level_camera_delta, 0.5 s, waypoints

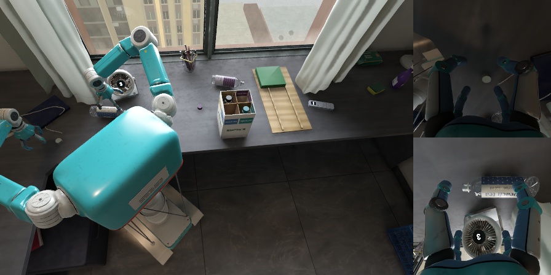R -481 1015 809, 2 98 19, -68 -13 72, 126, tips 0 -71 123, 71 0 123, 0 71 123, -70 0 124. L -827 1066 576, 0 100 0, -98 0 20, 72, tips 0 43 123, 43 0 123, 0 -43 123, -42 0 123. Base. Camera 1930, 3 87 50, 100 -4 0

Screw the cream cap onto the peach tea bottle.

R485523491502502500500t500500500i500500500m500500500r500500500 L483534517500484501501t500500500i500500500m500499500r500500500 B500500500
